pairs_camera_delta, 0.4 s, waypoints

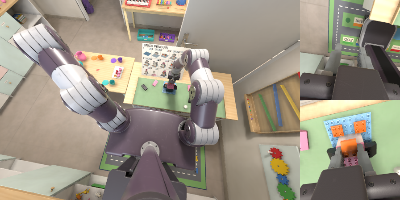R 196 -165 912, -1 37 93, 98 17 -6, 30. L -335 -25 749, 0 37 93, 99 16 -6, 36. Base. Camera 898, 0 -36 -93

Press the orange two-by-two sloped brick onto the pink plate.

R: position x=+0 y=+5 z=+7 rotation rx=+0.1 ry=+0.1 rz=+0.0 grip=-10 | L: position x=+0 y=+0 z=+0 | base forward=+0 left=+0 turn_left=+0.0
